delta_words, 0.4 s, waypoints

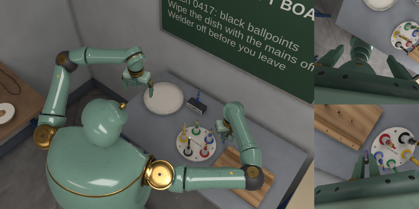R 291 1149 684, 0 100 0, -100 0 -8, 12. L -111 965 824, 0 100 0, 93 0 -36, 110. Base. Camera 2166, -2 79 61, 100 3 0

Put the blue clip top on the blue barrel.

R left 45 up 20 away 69 ccw 24 close 12 L right 0 tipaway 0 B500500500
